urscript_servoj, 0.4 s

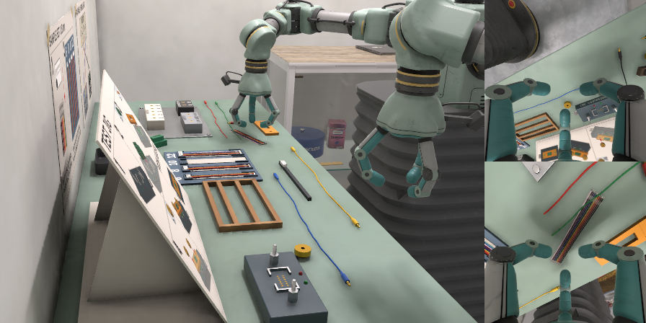R joints 91 56 -98 117 -124 99 10, 437 -272 41, 2 1 -100, -93 -35 -2, 44, tips 0 -30 133, 26 15 132, -26 15 133. L joints 93 79 -80 120 -127 126 92, 367 408 140, 0 0 -100, -6 100 0, 49, tips 0 32 133, 28 -16 133, -28 -17 134. Torso joints 264. Base. Camera 767 1077 446, -21 -92 -35, -98 21 3
servoj([1.5933, 0.9740, -1.7063, 2.0435, -2.1621, 1.7356, 0.1776]) # right
rq_move(176) # right
set_thumb([0.000, -0.030, 0.133]) # right
set_index([0.026, 0.015, 0.132]) # right
set_middle([-0.026, 0.015, 0.133]) # right
servoj([1.6268, 1.3721, -1.3931, 2.0966, -2.2187, 2.1933, 1.5990]) # left
rq_move(167) # left
set_thumb([0.000, 0.032, 0.133]) # left
set_index([0.028, -0.016, 0.133]) # left
set_middle([-0.028, -0.017, 0.134]) # left
set_torso([0.264])
set_base([0.000, 0.000, 0.0000])

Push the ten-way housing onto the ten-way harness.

servoj([1.5866, 0.9878, -1.7130, 2.0524, -2.1669, 1.7192, 0.1479]) # right
set_thumb([0.000, -0.030, 0.132]) # right
set_middle([-0.026, 0.015, 0.132]) # right
set_index([0.029, -0.016, 0.133]) # left
set_base([0.000, 0.000, 0.0002])
